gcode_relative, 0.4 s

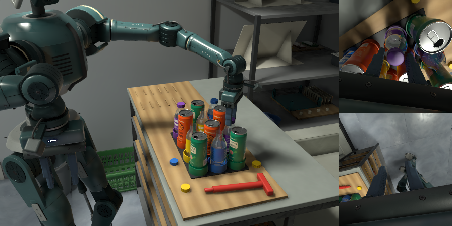R 360 -429 333, 0 0 -100, -85 -53 0, 36. L 607 223 168, 0 0 -100, -15 -99 0, 41. Base. Camera 744 -871 763, -29 84 -46, 95 32 -2

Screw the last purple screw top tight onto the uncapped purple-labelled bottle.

T2 G91 G1 X-0.3 Y0.1 Z1.1 A0.0 B0.0 C33.7 S40.8
